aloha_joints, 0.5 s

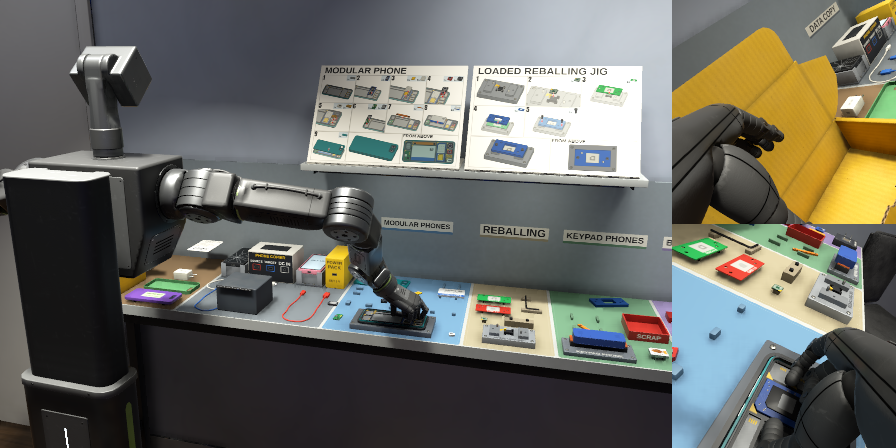R joints 55 87 -94 97 29 -54 144, 408 -592 18, 37 0 -93, 1 -100 0, 19, tips 14 17 91, 14 61 91, 5 37 56, -8 34 50, -18 34 45. L joints 133 116 -131 108 115 -57 -44, 386 421 171, 15 -30 -94, -81 51 -29, 81, tips 13 10 103, 18 -89 104, 3 -89 105, -11 -90 102, -24 -88 86. Torso joints 769. Base. Camera -1030 -840 667, 92 29 -26, 30 -96 0
[2.314, 2.030, -2.288, 1.892, 2.014, -0.993, -0.761, 1.00, 0.013, 0.010, 0.103, 0.018, -0.089, 0.104, 0.003, -0.089, 0.105, -0.011, -0.090, 0.102, -0.024, -0.088, 0.086, 0.952, 1.525, -1.640, 1.691, 0.498, -0.934, 2.509, 0.24, 0.014, 0.017, 0.091, 0.014, 0.061, 0.091, 0.005, 0.037, 0.056, -0.008, 0.034, 0.050, -0.018, 0.034, 0.045, 0.769, 0.000, 0.000, 0.000]

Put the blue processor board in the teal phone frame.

[2.314, 2.030, -2.288, 1.892, 2.014, -0.993, -0.761, 1.00, 0.013, 0.010, 0.103, 0.018, -0.089, 0.104, 0.003, -0.089, 0.105, -0.011, -0.090, 0.102, -0.024, -0.088, 0.086, 0.968, 1.556, -1.619, 1.726, 0.523, -0.955, 2.472, 0.50, 0.012, 0.004, 0.096, 0.012, 0.076, 0.098, 0.005, 0.037, 0.062, -0.008, 0.034, 0.053, -0.018, 0.034, 0.046, 0.769, 0.000, 0.000, 0.000]
